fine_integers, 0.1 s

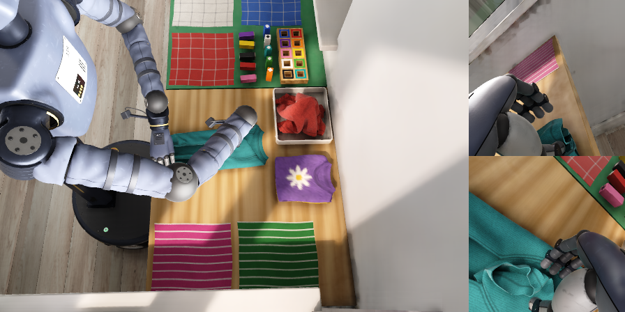R 523 9 802, 2 -32 -95, -7 95 -32, 40, tips 15 19 124, 21 74 125, 4 74 126, -12 75 122, -28 76 109. L 261 -88 797, 2 -32 -95, -6 95 -32, 41, tips 15 -19 124, 21 -74 125, 4 -74 125, -12 -74 121, -28 -76 110. Base. Camera 488 -535 1985, 2 37 -93, 100 -3 1
52277,860,80172,-1099,30919,-5047,4026,1519,1883,12430,2065,7445,12547,384,7372,12550,-1237,7484,12177,-2789,7562,10944,26133,-8781,79712,-1031,30890,-5054,4070,1530,-1851,12420,2077,-7411,12505,370,-7430,12511,-1226,-7384,12139,-2773,-7560,10971,0,0,0

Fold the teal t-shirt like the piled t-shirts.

52181,1061,80229,-1115,31107,-4100,4005,1511,1920,12428,2129,7442,12520,370,7344,12537,-1220,7534,12162,-2780,7652,10920,26147,-8684,79873,-1021,30994,-4105,4043,1507,-1829,12431,2073,-7443,12500,367,-7479,12520,-1220,-7471,12130,-2757,-7644,10957,-3,0,-4
